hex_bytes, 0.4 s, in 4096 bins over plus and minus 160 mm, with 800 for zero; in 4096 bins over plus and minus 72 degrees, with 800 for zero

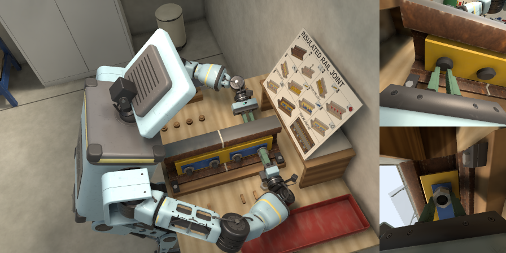R 165 1215 746, -23 -1 97, 7 100 3, 35. L 133 1218 896, 21 43 -88, -97 -1 -24, 16. Base. Camera 1316, -9 79 60, 99 12 0

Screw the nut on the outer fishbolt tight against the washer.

7EE7BA80280180462187E800800800800800800DB7800800800
